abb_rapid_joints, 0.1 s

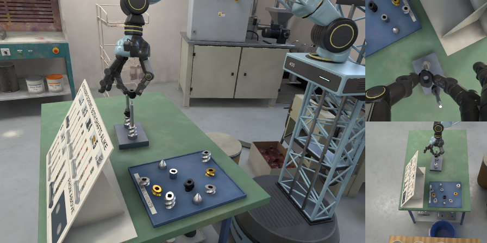R joints 14 52 27 73 -10 53 26, 899 79 219, 7 23 -97, 95 -32 -1, 24, tips 0 -25 176, 30 95 177, 0 22 178, -30 95 177. Torso joints 631. Camera 948 927 532, -24 -86 -46, -97 24 6
MoveAbsJ [14.1,52.5,26.9,73.2,-9.7,53.1,26.2], vmax, fine, tool0;
g_MoveTo 23.7;
Set_thumb [0.0,-24.7,175.5];
Set_index [30.3,94.8,176.5];
Set_middle [0.0,22.3,177.7];
Set_ring [-30.3,94.8,176.5];
Set_torso [630.8];

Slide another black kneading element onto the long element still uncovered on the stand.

MoveAbsJ [13.4,52.9,26.6,72.7,-9.8,53.0,26.6], vmax, fine, tool0;
g_MoveTo 8.5;
Set_thumb [0.0,-18.6,173.6];
Set_index [30.3,94.4,176.7];
Set_middle [0.0,12.1,174.5];
Set_ring [-30.3,94.7,176.6];
